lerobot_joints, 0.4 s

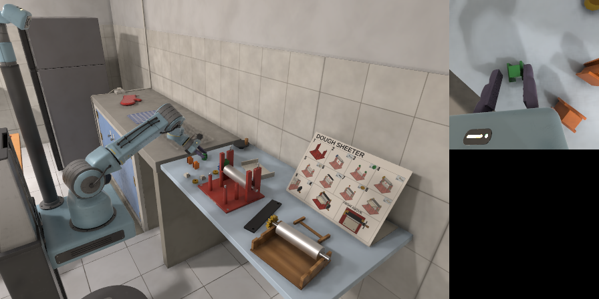R joints -9 67 42 81 -127 96 -77, 675 216 32, 54 -55 -64, -72 -70 0, 36. Torso joints 515. Base. Camera -29 -1004 752, 51 74 -44, 82 -57 1
{"j1.pos": -9.5, "j2.pos": 67.3, "j3.pos": 41.6, "j4.pos": 81.1, "j5.pos": -126.9, "j6.pos": 96.2, "j7.pos": -76.7, "grip.pos": 50, "t1.pos": 515.4, "forward.pos": 0.0, "left.pos": 0.0, "turn_left.pos": 0.0}

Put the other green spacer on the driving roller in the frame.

{"j1.pos": -9.5, "j2.pos": 67.3, "j3.pos": 41.5, "j4.pos": 81.0, "j5.pos": -126.9, "j6.pos": 96.1, "j7.pos": -76.7, "grip.pos": 0, "t1.pos": 515.4, "forward.pos": -0.1, "left.pos": 0.0, "turn_left.pos": 0.0}
